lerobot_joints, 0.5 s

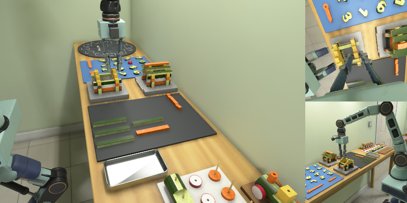R joints -8 18 15 95 -6 68 -67, 479 166 121, 0 -1 -100, 100 3 0, 29. Torso joints 255. Base. Camera 342 -629 448, 32 79 -53, 94 -35 5
{"j1.pos": -8.4, "j2.pos": 18.2, "j3.pos": 15.1, "j4.pos": 94.7, "j5.pos": -5.5, "j6.pos": 67.8, "j7.pos": -66.6, "grip.pos": 21, "t1.pos": 255.1, "forward.pos": 0.0, "left.pos": 0.0, "turn_left.pos": 0.0}

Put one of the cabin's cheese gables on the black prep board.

{"j1.pos": -8.4, "j2.pos": 18.6, "j3.pos": 15.1, "j4.pos": 95.8, "j5.pos": -5.7, "j6.pos": 66.2, "j7.pos": -66.4, "grip.pos": 21, "t1.pos": 255.1, "forward.pos": 0.0, "left.pos": -0.1, "turn_left.pos": 0.0}
